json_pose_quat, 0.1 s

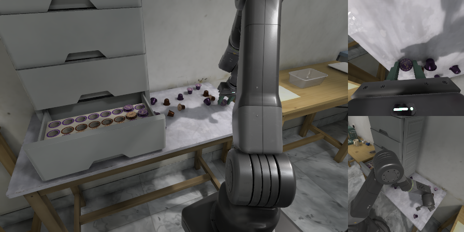R 542 -320 24, 42 -5 -91, 34 94 11, 36. Base. Camera -117 287 536, 74 -37 -57, -45 -89 -1
{"arm": {"position": [0.542, -0.320, 0.024], "rotation": [0.215, 0.178, 0.960, 0.016], "gripper": 0.036}, "base": [0.000, 0.000, 0.000]}

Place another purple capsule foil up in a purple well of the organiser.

{"arm": {"position": [0.542, -0.319, 0.024], "rotation": [0.216, 0.178, 0.960, 0.015], "gripper": 0.034}}
